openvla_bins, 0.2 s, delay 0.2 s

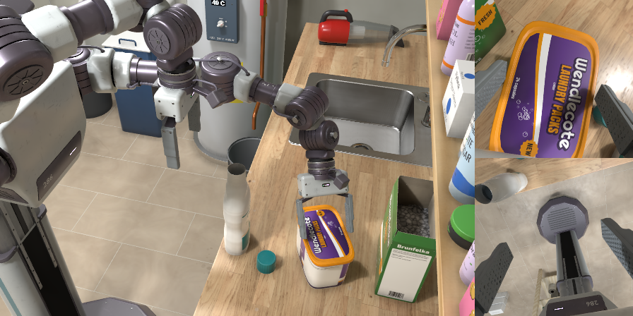R -100 -29 898, 0 75 66, -27 63 -72, 104. L 213 171 1128, 10 99 12, -99 11 -12, 104. Camera 1925, -1 -75 -66

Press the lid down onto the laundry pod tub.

128 128 128 128 128 128 255 128 130 130 128 128 128 162
